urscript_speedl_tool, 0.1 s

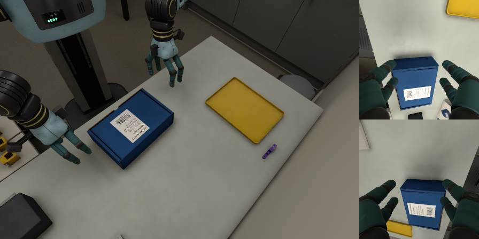R -258 574 250, 25 97 -4, -70 21 68, 81, tips 19 -48 131, 19 49 131, -19 49 131, -19 -49 131. L -15 576 516, 5 97 -23, 74 -19 -64, 81, tips 18 49 131, 19 -48 131, -19 -48 131, -19 48 131. Base. Camera 739, 5 86 51, 100 -6 0

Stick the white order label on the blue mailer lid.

speedl(in_tool([0.000, 0.000, 0.000, 0.00, 0.00, 0.00]), a=5) # right
rq_move(70) # right
set_thumb([0.000, 0.000, 0.000]) # right
set_index([0.000, 0.000, 0.000]) # right
set_middle([0.000, 0.000, 0.000]) # right
set_ring([0.000, 0.000, 0.000]) # right
speedl(in_tool([0.007, 0.001, 0.000, 0.00, 0.00, 0.00]), a=5) # left
rq_move(70) # left
set_thumb([0.000, 0.000, 0.000]) # left
set_index([0.000, 0.000, 0.000]) # left
set_middle([0.000, 0.000, 0.000]) # left
set_ring([0.000, 0.000, 0.000]) # left
set_base([0.000, 0.000, 0.00])
